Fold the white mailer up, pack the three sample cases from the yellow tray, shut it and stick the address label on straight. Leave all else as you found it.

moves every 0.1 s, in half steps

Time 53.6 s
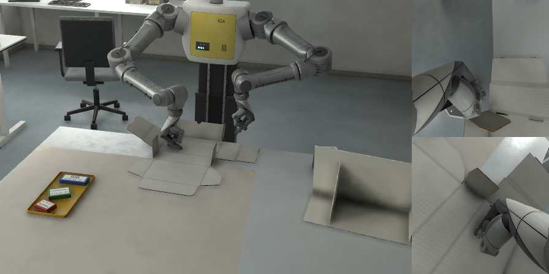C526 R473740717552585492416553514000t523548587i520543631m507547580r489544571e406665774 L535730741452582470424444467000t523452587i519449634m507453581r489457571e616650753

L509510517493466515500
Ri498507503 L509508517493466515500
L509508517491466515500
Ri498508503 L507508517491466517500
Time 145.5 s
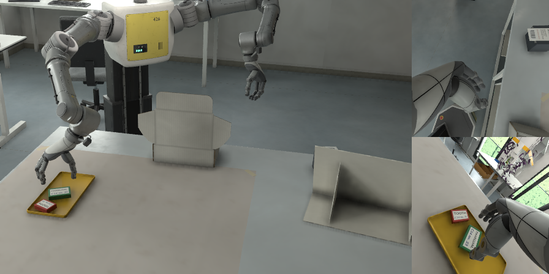C526 R375721618499600500404499471083t510501634i525601636m506600636r489601631e364629694 L549692756467578447426444463024t515470634i525429636m506429635r489429631e567606850

R500544496500498500500
R500550496
R500540498
R498534502
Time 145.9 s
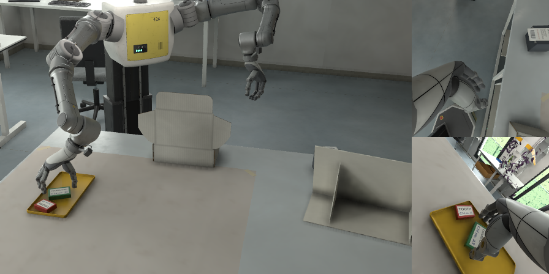C526 R376731617499600500405500470083t510501634i525601636m506600636r489601631e368638694 L549692755467578447426444463024t515470634i525429636m506429635r489429631e567606850

R498526504
R500522504
R500516502
hold
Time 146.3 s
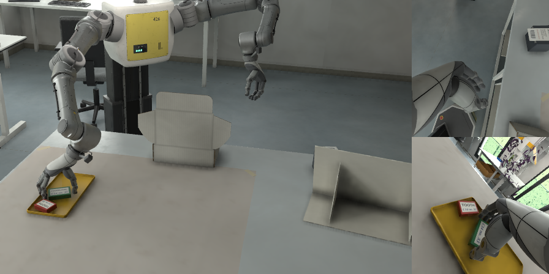C526 R375736616499600500404499470083t510501634i525601636m506600636r489601631e370642694 L549692756467578447426444463024t515470634i525429636m506429635r489429631e567606850

R500500504
hold
R500498504
Rt500502500i500499500m500499500r500498500
Rt501505500i500496500m500495500r500495500
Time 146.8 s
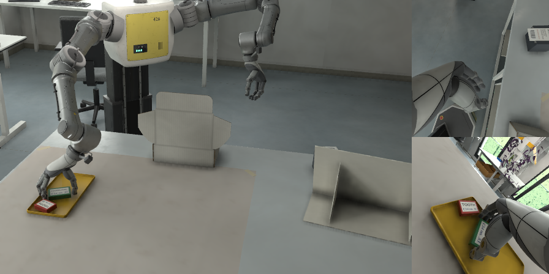C526 R375737616499600500404499470082t511502634i525600636m506600636r489600631e370642694 L549692756467578447426444463024t515470634i525429636m506429635r489429631e567606850

Rt501505500r500495500
Rt501505500i500496500m500495500r500495500
Rt501505500i500496500m500495500r500495500
Ri500496500m500495500
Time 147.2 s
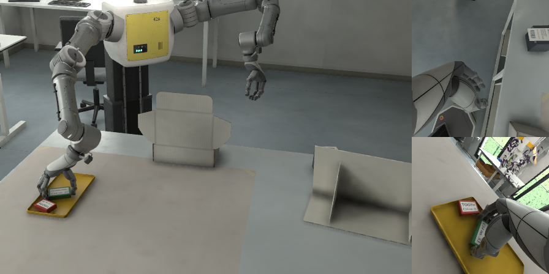C526 R375737616499600500404499470073t511506634i525595636m506595635r489594631e370642694 L549692756467578447426444463024t515470634i525429636m506429635r489429631e567606850

Rt500502500i499500500m501500500r500499500
Rt500509500i500498500m500499500r500499500
Rt501516500i499494500m500497500r500498500
Rt501520499i500491500m500495499
Rt501518499r500497500
Rt501519499i500490500m500493499
Rt501518499
Rt501518499
Rt501519499
Rt501519499
Rt501519499
R500486504t500519499
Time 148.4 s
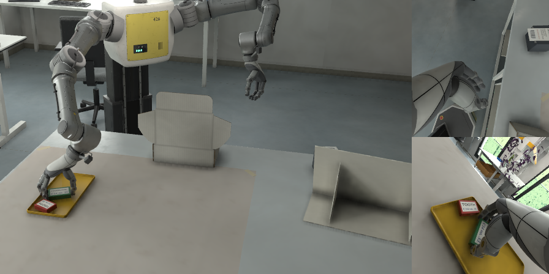C526 R375737616499600500404499470070t512508634i525595635m507595635r489595631e370642694 L549692756467578447426444463024t515470634i525429636m506429635r489429631e567606850

R500462504t500519499
R505436510500496500500t500519499
R514416527500492500500t500518499e472420498
R526416550500484500500t500518499
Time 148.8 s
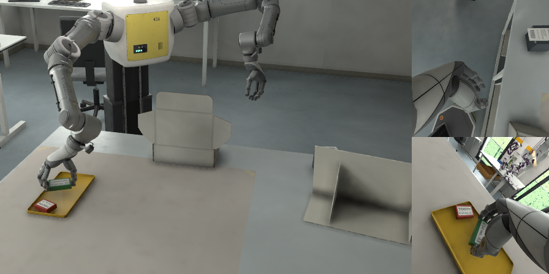C526 R377726618499600500405499468070t512508634i525595635m507595635r489595631e365631694 L549692755467578447426444463024t515470634i525429636m506429635r489429631e567606850

R541430571500478500500t500519499
R550446586502476500500t500519499
R551456590502476500500t500519499
R551462594502476500500t500519499
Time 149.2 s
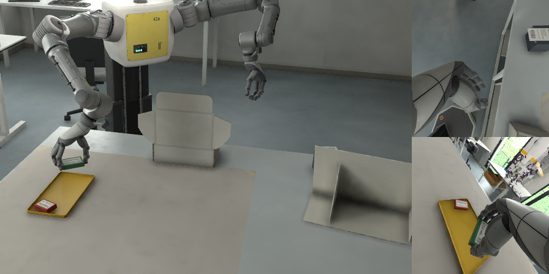C526 R386714635500600499412499452070t512508634i525595635m507595635r489595631e356614697 L549692756467578447426444463024t515470634i525429636m506429635r489429631e567606850

R551466596502476500500t500518499
R551468598502478500500t500518499
R551472600502480500500t500519499
R548478602502482500500t500519499e512474503
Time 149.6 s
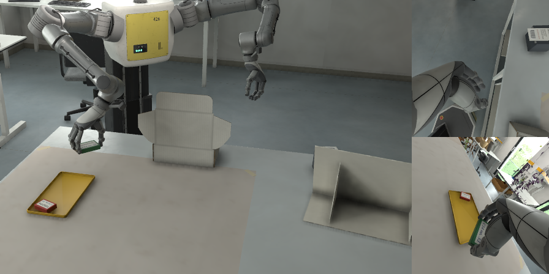C526 R397707655500600498421499439070t512508634i525595635m507595635r489595631e353606699 L549692756467578447426444463024t515470634i525429636m506429635r489429631e567606850

R546482602504482500500t500519499e522480500
R548484604504482500500t500518499e526484498
R546486604502484500500t500518499e535492495
R546490604502486500500t500518499e543496491
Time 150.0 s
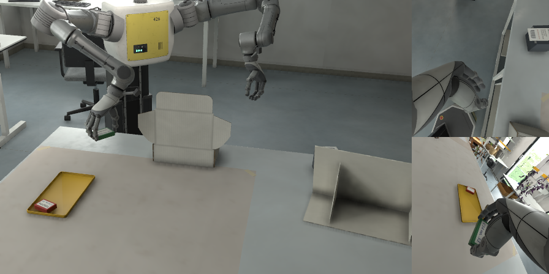C526 R407704676500600499430499429070t512508634i525595635m507595635r489595631e357602699 L549692756467578447426444463024t515470634i525429636m506429635r489429631e567606850

R548492604502486500500t500518499e555496490
R550496602502484500500t500518499e565500489
R554498600502484500500t500518499e577504490
R561498593502482500500t500518499e593508493
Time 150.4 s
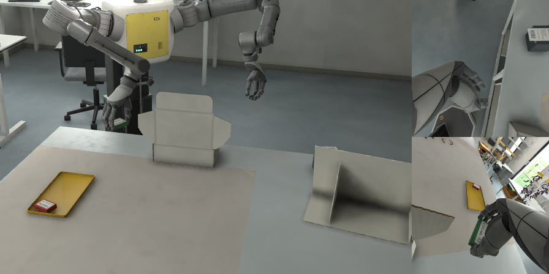C526 R418703697500600499438499422070t512508634i525595635m507595635r489595631e369601697 L549692756467578447426444463024t515470634i525429636m506429635r489429631e567606850

R570500588502480500500t500518499
R581502574502478500500t500518499
R590506559502476500500t500518499
R599510540502472500500t500518498
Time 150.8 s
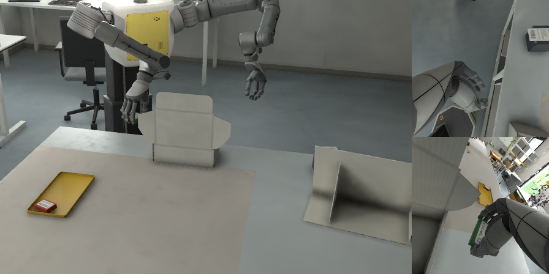C526 R435704712500600500451499413070t512508634i525595635m507595635r489595631e391604697 L549692756467578447426444463024t515470634i525429636m506429635r489429631e567606850

R605512518500472500500t500518498
R605512496500472498500t500518499
R602514480500472498500t499518499
R599516463500474498500t499518499e549510514
